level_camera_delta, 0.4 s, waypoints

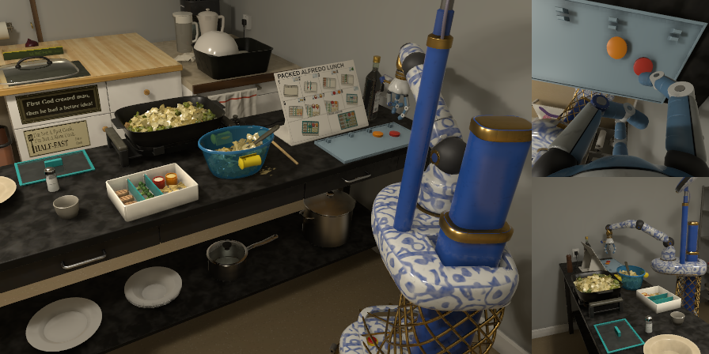R 541 740 1847, -10 99 -3, 98 11 15, 53, tips 0 29 102, 33 19 147, -33 19 147. Base. Camera 1690, 1 50 87, 100 -2 0

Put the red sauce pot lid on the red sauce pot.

R509530515501569503499t500500500i500500500m500500500 B500500500
